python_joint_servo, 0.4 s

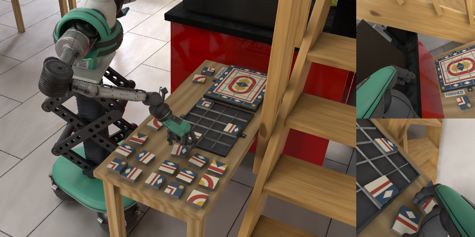R joints 67 93 -82 119 48 -41 52, 457 -391 44, 1 -1 -100, 100 -9 1, 63, tips 16 8 125, 24 85 126, 6 85 126, -10 41 66, -21 39 59. L joints 85 61 -33 114 72 -107 39, 478 275 382, 0 0 -100, -100 0 0, 96, tips 15 12 123, 21 -106 124, 4 -106 125, -13 -107 122, -28 -104 102. Torso joints 211. Camera 624 -1619 1081, -12 79 -60, 99 15 1
right.servo_j([1.176, 1.626, -1.425, 2.085, 0.838, -0.712, 0.913])
right.gripper.move(0.063)
right.move_thumb(0.016, 0.008, 0.125)
right.move_index(0.024, 0.085, 0.126)
right.move_middle(0.006, 0.085, 0.126)
right.move_ring(-0.010, 0.041, 0.066)
right.move_little(-0.021, 0.039, 0.059)
left.servo_j([1.476, 1.060, -0.577, 1.995, 1.264, -1.863, 0.682])
left.gripper.move(0.096)
left.move_thumb(0.015, 0.012, 0.123)
left.move_index(0.021, -0.106, 0.124)
left.move_middle(0.004, -0.106, 0.125)
left.move_ring(-0.013, -0.107, 0.122)
left.move_little(-0.028, -0.104, 0.102)
torso.move(0.211)

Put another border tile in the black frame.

right.servo_j([1.167, 1.633, -1.431, 2.078, 0.848, -0.695, 0.894])
right.move_thumb(0.016, 0.007, 0.125)
